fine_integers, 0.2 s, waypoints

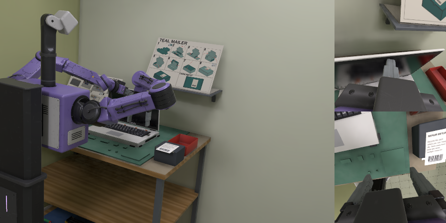R 380 -270 998, 0 0 -100, 0 -100 0, 94. L 645 -56 1062, 87 -32 -37, -34 -94 0, 0. Base. Camera -1002 -1055 1486, 88 40 -26, 44 -89 10
37977,-27005,99797,31406,-7,24,9400,64452,-5633,106189,24101,-4275,16406,0,0,0,0

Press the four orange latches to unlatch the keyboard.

37988,-27041,99704,31413,-6,12,9400,72057,-5242,106189,24257,-4182,16307,0,1,0,5
